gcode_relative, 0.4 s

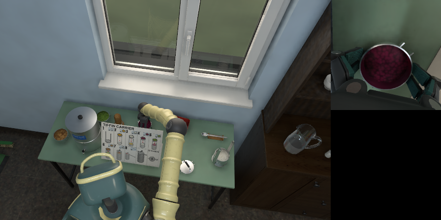R 766 250 27, 0 0 -100, -96 -29 0, 112. Base. Camera -123 -291 1735, 53 22 -82, 44 -90 4

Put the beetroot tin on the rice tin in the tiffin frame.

G91 G1 X0.6 Y-0.6 Z-0.7
